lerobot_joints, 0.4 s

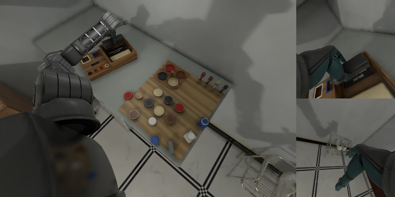R joints -54 54 47 131 58 -57 14, 367 -465 928, 0 0 -100, 100 0 0, 96, tips 15 -12 123, 21 106 124, 4 106 125, -13 107 122. L joints -39 48 53 86 22 -80 72, 185 845 874, -1 3 -100, 27 -96 -3, 25, tips 15 -19 124, 16 -73 125, 6 -46 63, -10 -43 56. Torso joints 356. Base. Head 72 64. Camera 179 59 1499, 14 42 -90, 95 -31 0
{"right_j1.pos": -54.5, "right_j2.pos": 54.3, "right_j3.pos": 47.1, "right_j4.pos": 130.7, "right_j5.pos": 58.4, "right_j6.pos": -57.5, "right_j7.pos": 14.1, "right_grip.pos": 100, "right_thumb_x.pos": 14.9, "right_thumb_y.pos": -12.0, "right_thumb_z.pos": 123.1, "right_index_x.pos": 21.1, "right_index_y.pos": 105.7, "right_index_z.pos": 124.2, "right_middle_x.pos": 3.9, "right_middle_y.pos": 106.3, "right_middle_z.pos": 125.3, "right_ring_x.pos": -12.5, "right_ring_y.pos": 106.7, "right_ring_z.pos": 121.6, "left_j1.pos": -38.5, "left_j2.pos": 48.1, "left_j3.pos": 53.2, "left_j4.pos": 85.7, "left_j5.pos": 21.6, "left_j6.pos": -79.6, "left_j7.pos": 71.7, "left_grip.pos": 26, "left_thumb_x.pos": 15.2, "left_thumb_y.pos": -19.2, "left_thumb_z.pos": 124.2, "left_index_x.pos": 15.6, "left_index_y.pos": -73.3, "left_index_z.pos": 125.3, "left_middle_x.pos": 6.4, "left_middle_y.pos": -45.5, "left_middle_z.pos": 62.6, "left_ring_x.pos": -9.9, "left_ring_y.pos": -42.7, "left_ring_z.pos": 55.7, "t1.pos": 356.4, "forward.pos": 0.0, "left.pos": 0.0, "turn_left.pos": 0.0, "pan.pos": 71.9, "tilt.pos": 64.0}

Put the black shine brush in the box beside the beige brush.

{"right_j1.pos": -54.5, "right_j2.pos": 54.3, "right_j3.pos": 47.0, "right_j4.pos": 130.6, "right_j5.pos": 58.3, "right_j6.pos": -57.4, "right_j7.pos": 14.1, "right_grip.pos": 100, "right_thumb_x.pos": 14.9, "right_thumb_y.pos": -12.0, "right_thumb_z.pos": 123.1, "right_index_x.pos": 21.1, "right_index_y.pos": 105.6, "right_index_z.pos": 124.3, "right_middle_x.pos": 3.9, "right_middle_y.pos": 106.3, "right_middle_z.pos": 125.3, "right_ring_x.pos": -12.6, "right_ring_y.pos": 106.7, "right_ring_z.pos": 121.6, "left_j1.pos": -36.4, "left_j2.pos": 48.5, "left_j3.pos": 46.6, "left_j4.pos": 80.8, "left_j5.pos": 19.5, "left_j6.pos": -75.7, "left_j7.pos": 75.6, "left_grip.pos": 11, "left_thumb_x.pos": 17.0, "left_thumb_y.pos": -39.7, "left_thumb_z.pos": 119.4, "left_index_x.pos": 18.0, "left_index_y.pos": -52.3, "left_index_z.pos": 119.8, "left_middle_x.pos": 6.4, "left_middle_y.pos": -45.5, "left_middle_z.pos": 62.5, "left_ring_x.pos": -9.9, "left_ring_y.pos": -42.4, "left_ring_z.pos": 56.0, "t1.pos": 357.1, "forward.pos": -0.1, "left.pos": 0.0, "turn_left.pos": 0.0, "pan.pos": 71.8, "tilt.pos": 64.0}
